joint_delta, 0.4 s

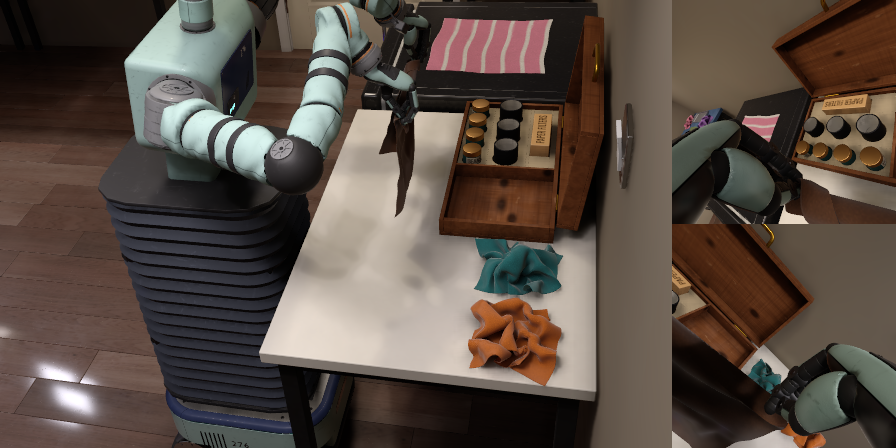R joints 86 52 -46 124 118 -138 135, 451 -105 288, 0 0 -100, 100 -5 0, 0, tips 11 45 99, 18 36 101, 3 49 107. L joints 136 48 -106 111 137 -113 172, 449 112 290, 0 0 -100, -58 -81 0, 0, tips 11 -35 103, 18 -45 105, 2 -44 105. Torso joints 241. Base. Camera 714 -1375 1087, -24 74 -62, 97 23 -10

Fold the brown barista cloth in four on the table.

R500500500500500499499500t505515491i498492495m501487493 L479545535551410544386500t505474486i497520489m502508496 B500500500
